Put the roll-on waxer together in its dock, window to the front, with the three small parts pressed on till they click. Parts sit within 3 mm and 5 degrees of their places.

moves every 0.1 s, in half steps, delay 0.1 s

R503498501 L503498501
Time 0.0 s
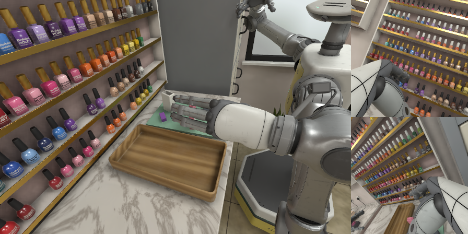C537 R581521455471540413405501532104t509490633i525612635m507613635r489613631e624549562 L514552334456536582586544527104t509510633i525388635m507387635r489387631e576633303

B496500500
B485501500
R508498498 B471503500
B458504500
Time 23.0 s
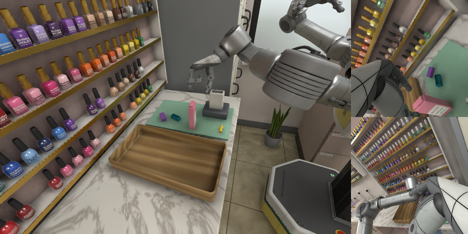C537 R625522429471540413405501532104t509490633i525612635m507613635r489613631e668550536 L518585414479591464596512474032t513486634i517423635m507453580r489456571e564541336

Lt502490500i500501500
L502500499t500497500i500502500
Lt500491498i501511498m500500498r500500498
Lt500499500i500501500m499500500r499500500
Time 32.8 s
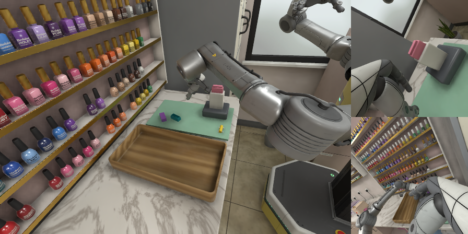C537 R625522429471540413405501532104t509490633i525612635m507613635r489613631e668549536 L509598422469590530441507419018t515474634i517425635m506453580r489456571e562560322

L429552492497514504500e475536563
L442548495497510504500
L462534498497506504500
L480524501497504504500
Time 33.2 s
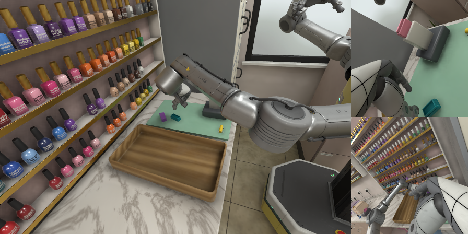C537 R625522429471540413405501532104t509490633i525612635m507613635r489613631e668549536 L496608421471590531434505425018t515474634i517425635m506453580r489456571e558566333

hold
L500500500
hold
hold
hold
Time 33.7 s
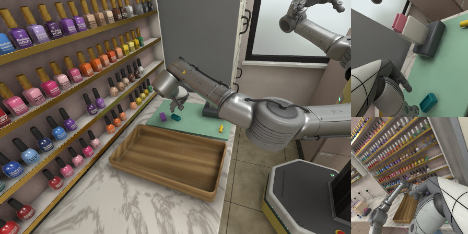C537 R625522429471540413405501532104t509490633i525612635m507613635r489613631e668549536 L495610421470590531434504425018t515474634i517425635m506453580r489456571e557567334

hold
L503496501
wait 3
L503510501
L502524504
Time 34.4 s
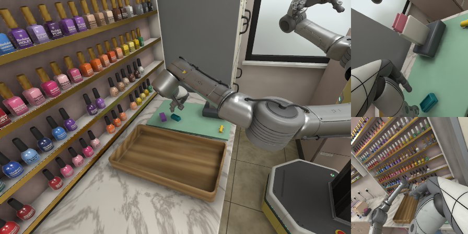C537 R625522429471540413405501532104t509490633i525612635m507613635r489613631e667549536 L495610421470590531434504425018t515474634i517425635m506453580r489456571e557567334

L501536506500502500500
L499542507
L497540508
L495532509499500498500i500502500e498518523
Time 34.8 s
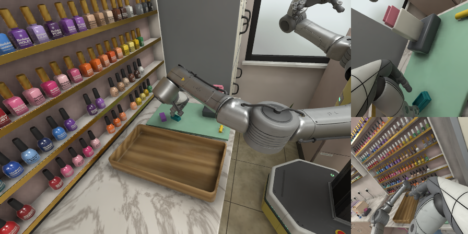C537 R625522429471540413405501532104t509490633i525612635m507613635r489613631e668549536 L494619423471590531433504426018t515474634i517425635m506453580r489456571e556572336

L496524506t501496501i500505500e498510523
L498514505
Lt501496500i500505500
L503500501t501495500i500505500
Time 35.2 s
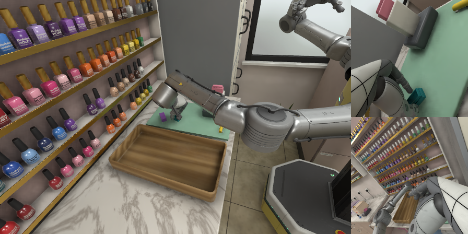C537 R625522429471540413405501532104t509490633i525612635m507613635r489613631e668549536 L493623424472591531433504426012t515470634i517430636m506453580r489456571e556573339

Lt501495500i500505500
Li500506500
Lt500499500i500502500
Lt501485495i502515494m500500498r500500498
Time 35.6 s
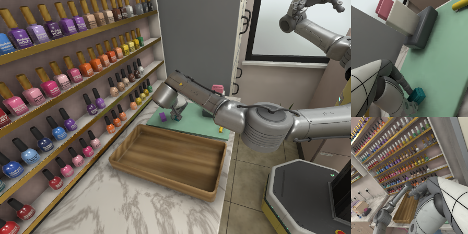C537 R625522429471540413405501532104t509490633i525612635m507613635r489613631e668549536 L493623424471591531433504426007t516467635i517434636m506453580r489456571e556574338

L502496499t503470488i505529487m500500496r500500497
L503484501t505461481i508537480r500500497
L507464501t505462481m500500497r500500497
L524436504501494502500t505462481m500500497r500500497
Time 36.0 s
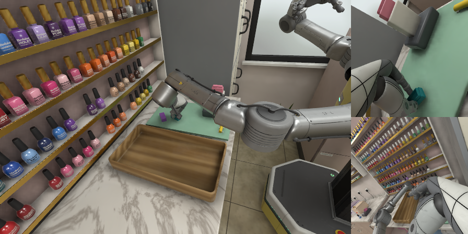C537 R625522429471540413405501532104t509490633i525612635m507613635r489613631e668549536 L493620424471591531433504426004t516464634i517436635m506453576r489456568e556572338

L543414506501488502500t505462482i508537480m500500497r500500497e510454462
L560406509500486500500t505463482m500500497r500500497e517442456
L570412511502482499500t505462482m500500497r500499497
L575418513502480499500t504462482m500500497r500499497
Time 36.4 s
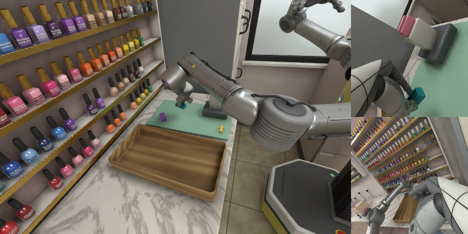C537 R625522429471540413405501532104t509490633i525612635m507613635r489613631e668549536 L502604425468591528440504420004t516464634i517436635m507453573r489456564e558564331

L579422513502480499500t504462482m500500497r500499497
L582428514499478498500t504462482m500500497
L587430514499478498500t504462482m500499497r499499498e526446472
L589434515502480499500t504462482r499498499e525448479
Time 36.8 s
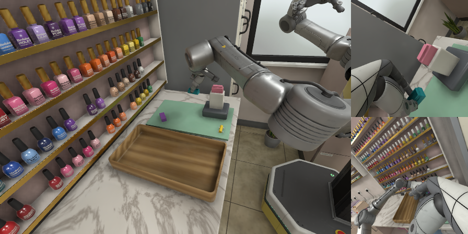C537 R625522429471540413405501532104t509490633i525612635m507613635r489613631e667550536 L518588428464591523454504411004t516464634i517436635m507452569r489455561e564553321

L589438515502482499500t504462482
L584458513501486497500t504462482
L573478514499488498500t504462482
L546500509500492500500t504462482
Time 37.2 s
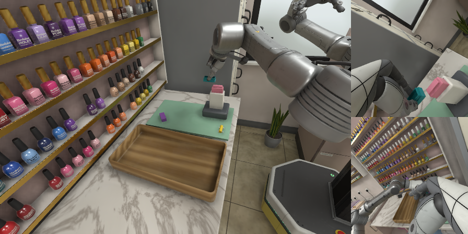C537 R625522429471540413405501532104t509490633i525612635m507613635r489613631e667550536 L538577432462591518466504406004t516464634i517436635m507452568r488453560e570542316

L521514503t504462482
L506514499t504462482
Lt504462482
Lt504462482
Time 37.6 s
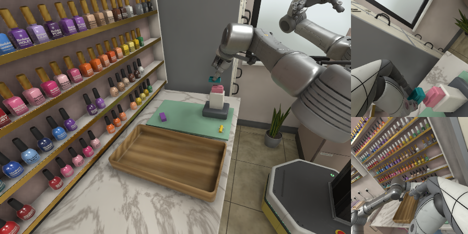C537 R625522429471540413405501532104t509490633i525612635m507613635r489613631e667550536 L540580432461591518467504406004t516464634i517436635m507452568r488453560e570542315

Lt504462482
L502498499501500497500t504462482
L501502493507500492500t504462482
L503504488515502486500t504462482
L505506482521504483500t504462482
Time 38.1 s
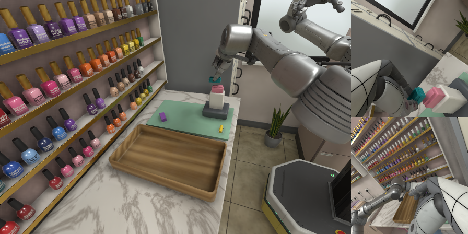C537 R625522429471540413405501532104t509490633i525612635m507613635r489613631e667550536 L541580431465591521467509406004t516464634i517436635m507451568r488453560e570544313

L505506482522504481500t504462482
L505510487520504482500t504462482e504522476
L503512492518502482500t504462482e502520481
L500512496513502489500t504462482
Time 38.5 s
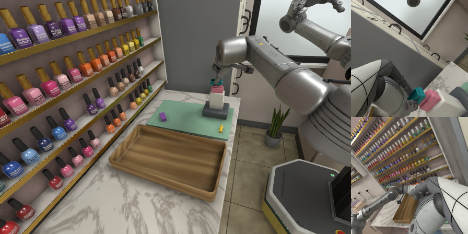C537 R625522429471540413405501532104t509490633i525612635m507613635r489613631e667550536 L542582429478591536467528410004t516464634i517436635m507452568r488453560e572549306

L502510499t504462482
L507504501t504462482
L511500504t504462482
L512498506t504462482
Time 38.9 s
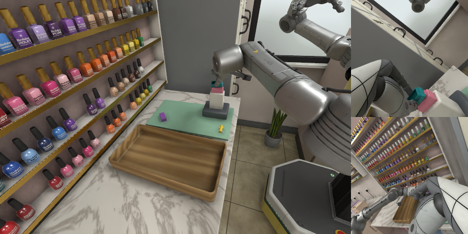C537 R625522429471540413405501532104t509490633i525612635m507613635r489613631e667550536 L542584429481590539468532411004t516464634i517436635m507452568r488453560e572550306

L513498505t503462482
L512500503503496510500t503462482
L512502501504494518500t503462482
L509502505493498519500t503462482
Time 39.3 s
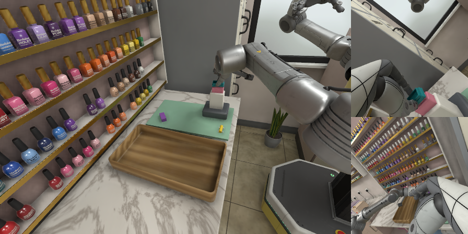C537 R625522429471540413405501532104t509490633i525612635m507613635r489613631e667550536 L544584430476589540468532411004t516464634i517436635m507452568r488453560e573549304

L503502507478500515500t503462482
L501504511472500511500t503462482
L503504510474500510500t503462482e489476541
L503506505477500509500t503462482
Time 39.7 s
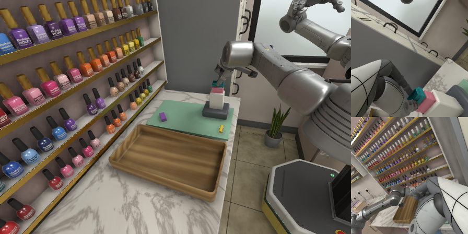C537 R625522429471540413405501532104t509490633i525612635m507613635r489613631e667550536 L544585431467590527466515407004t516464634i517436635m507452568r488453560e571545311

L503506501483500506500t503462482
L502506499490500503500t503462482
Lt503462482
Lt503462482
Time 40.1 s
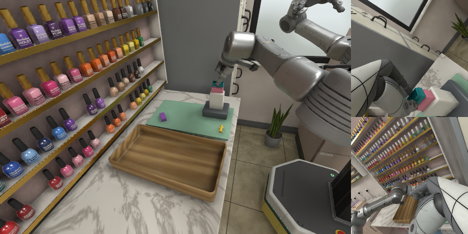C537 R625522429471540413405501532104t509490633i525612635m507613635r489613631e667550536 L544585431463591518465505406004t516464634i517436635m507452568r488453560e571543314

Lt503462482
L500508500t503462482
L500512500500500500500t503462482
L499518498t503462482
L499524498t503462482
L497528499t503462482
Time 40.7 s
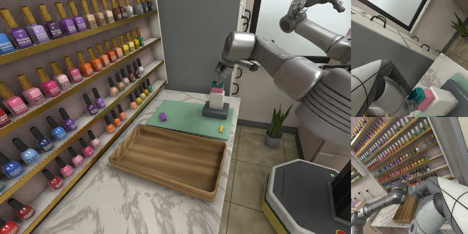C537 R625522429471540413405501532104t509490633i525612635m507613635r489613631e667550536 L544586431463591519465505406004t516464634i517435635m507452568r488453560e570543314

L497532499t505462482
L497530499t505462482
Lt505462482
Lt505462482
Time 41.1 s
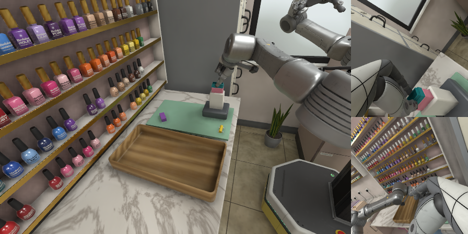C537 R626522429471540413405501532104t509490633i525612635m507613635r489613631e667550536 L544587431462591519465505406004t516464634i517435635m507452568r488453560e570544314

Lt505462482
Lt505462482
L497528499t503471488i505529487
L499514498t501490497i502510497
L502500499t500501500i499500500
L502498499i499500500
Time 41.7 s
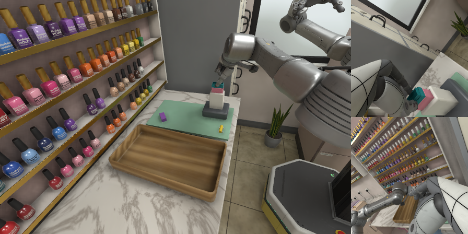C537 R625523429471540413405501532104t509490633i525612635m507613635r489613631e667550536 L544586431463591518465504406006t516466634i517434635m507452568r488453560e570544314

L504496498i500499500
L506484495t500500499
L509472487500498500500t500502499i500498499
L512472461503478496500t499506500i499494500m500501503r500502503
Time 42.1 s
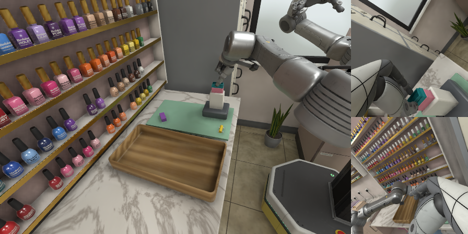C537 R625522429471540413405501532104t509490633i525612635m507613635r489613631e667550536 L544583430463591518466504406008t516467633i517433635m507452568r488453560e571543313

L512482437503456492500t499503501i499497500m500500505r501503507
L508498434503444492500m500503505r501503507
L506516444503440492500m500501507r500501506e524500462
L503530456503438492500t500499500m500499505r500500504e514502478
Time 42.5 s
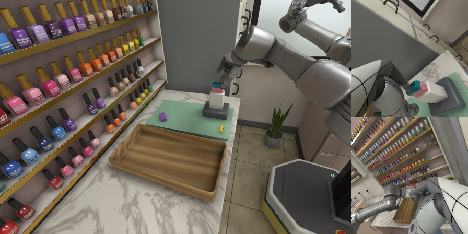C537 R625522429471540413405501532104t509490633i525612635m507613635r489613631e667550536 L546582418463593508497507400013t515470634i516429635m507454573r489456567e577542304

L500534462501436493500m500499505r500500503
L501536469499436494500
L500538473497436495500m500500502r500500501
L498542477495438498500m500500502
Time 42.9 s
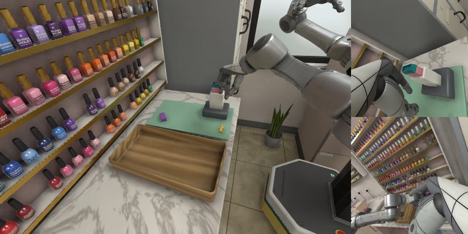C537 R625522429471540413405501532104t509490633i525612635m507613635r489613631e667550536 L546591409469595490548506412012t515470634i516429635m507453579r489456571e577543302

L498544481493438499500
L497550484491436500500
L496554487489438501500e461500576
L495556489487444502500
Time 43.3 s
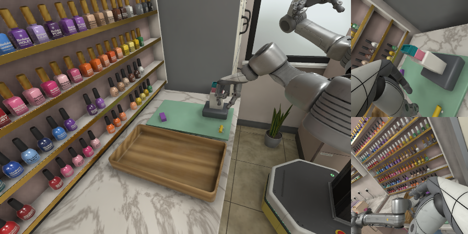C537 R625522429471540413405501532104t509490633i525612635m507613635r489613631e667550536 L545602404478594473581502442012t515470634i516430635m507453580r489456571e570544313

L497552488486452502500
L497542490488466503500
L499528494493480503500
L501514497
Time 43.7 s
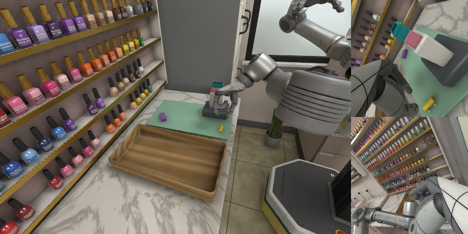C537 R625522429471540413405501532104t509490633i525612635m507613635r489613631e667549536 L544610402485591462594501465012t515470634i516430635m507453580r489456571e565546324

hold
hold
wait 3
L502500499
hold
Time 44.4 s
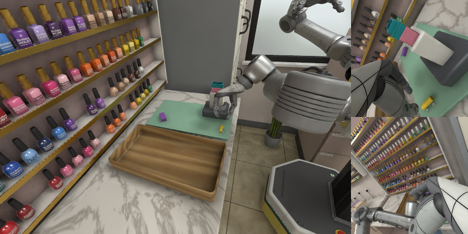C537 R625522429471540413405501532104t509490633i525612635m507613635r489613631e668549536 L544611402485591461594501466012t515470634i516430635m507453580r489456571e565546325

hold
hold
L502512499
L501526497499500498500
L500538496
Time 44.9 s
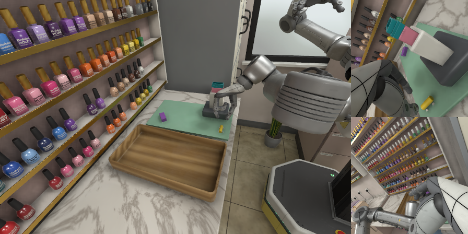C537 R625522429471540413405501532104t509490633i525612635m507613635r489613631e667549536 L544612402485591461594501466012t515470634i516430635m507453580r489456571e564547325

L499542494502502499500
L500540491
L499534489t500499500i500501500e497516493
L500524491t501495500i501504500
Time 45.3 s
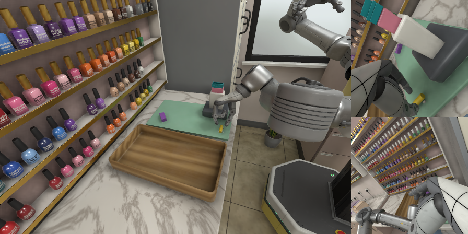C537 R625522429471540413405501532104t509490633i525612635m507613635r489613631e667550536 L544622400486591462594500465012t515470634i516430635m507453580r489456571e563552324

L499512494
L500506496t501496500i500504500
Lt501496500i500504500
Li500504500
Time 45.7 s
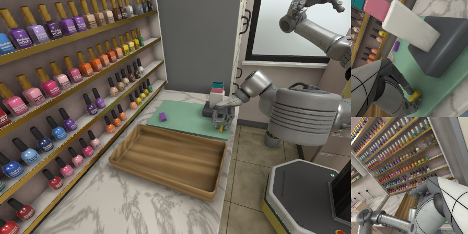C537 R625522429471540413405501532104t509490633i525612635m507613635r489613631e668550536 L543625399486591462594500465005t516465634i517434635m507453580r489456571e563553323

Lt500496500i500505500
Lt500501500i500503500
Lt500497499i501504499m500500499
L502496499t501492497i502508497m500500497r500500497
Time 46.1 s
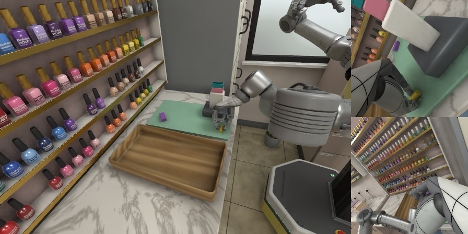C537 R625522429471540413405501532104t509490633i525612635m507613635r489613631e667550536 L543625399486591462594500465002t516463634i517436636m507453580r489456571e563553323

L502484499t501489496i502509496m500500496
L503464501500504500500t501490497i501509497r500500497
L504432503500522500500t501490497i501510497m500500497r500500497
L505406506500542500500t501490498m500500497r500500497
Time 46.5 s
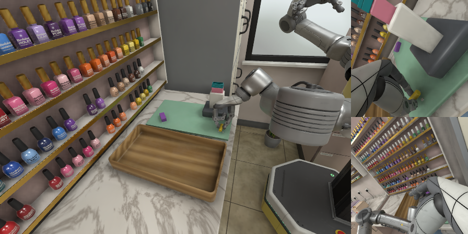C537 R625522429471540413405501532104t509490633i525612635m507613635r489613631e667550536 L543620399485591462593500462000t517462634i517437635m507453576r489456568e565550320

L505400511500554500500t501490497m500500497r500500497e539460443
L502408519500560500500t501489497m500500497r500499497e538466446
L501418526500562500500t501489496m500500497r500499497e533476453
L499424531500564500500t501489497m500500497r500499497e528482462
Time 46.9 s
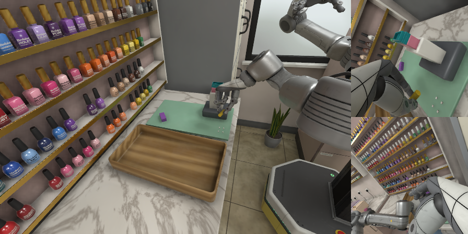C537 R625522429471540413405501532104t509490633i525612635m507613635r489613631e667550536 L543600403471591471570500429000t517461634i517437635m507453573r489456564e573543309

L499432536502564499500t501490497i502511496m500500497
L499436540502562499500
L499438545502562499500t501490497m500499498r500499499
L498442552502564499500
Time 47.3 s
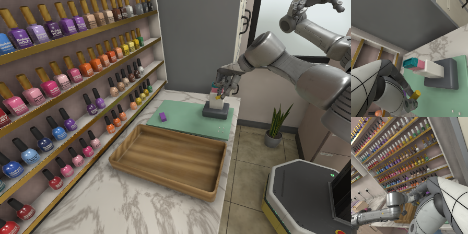C537 R625522429471540413405501532104t509490633i525612635m507613635r489613631e667550536 L542586411461591487531499405000t517461634i518438635m507453569r489455561e577540305

L495446560502564499500
L494452567502560499500
L496472571500552500500e475488559
L495494564501544502500
